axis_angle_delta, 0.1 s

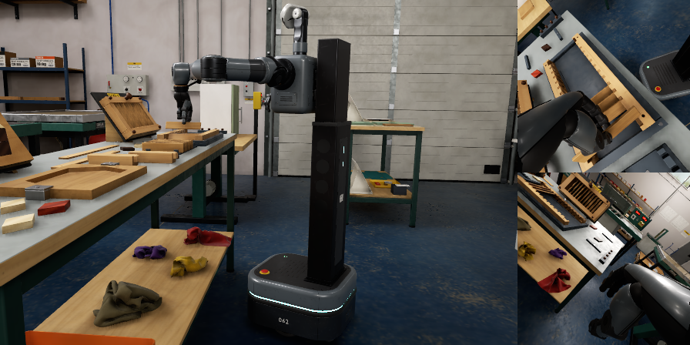R 402 -481 995, 0 1 -100, 87 50 1, 52, tips 17 12 124, 27 81 125, 6 81 125, -16 81 121. L 458 307 947, -20 46 -87, -34 80 50, 0, tips 17 -37 123, 24 -55 124, 6 -54 124, -13 -42 57. Base. Camera -726 1844 1051, 46 -87 -17, -88 -47 2

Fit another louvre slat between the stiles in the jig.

right position: 0.0 -0.1 -0.1; rotation: 0.94 0.34 -0.05 0.1; gripper: 5.2; thumb: 0.0 -0.1 0.0; index: 0.0 0.1 0.0; middle: 0.0 0.1 0.0; ring: 0.0 0.0 0.0
left position: 2.4 -4.8 0.0; rotation: 0.93 0.36 -0.05 5.1; gripper: 0.0; thumb: 0.3 -2.4 -1.0; index: -0.1 1.2 -0.5; middle: 0.0 1.2 -0.7; ring: 0.0 0.0 0.0
base: 0.0 0.0 0.0
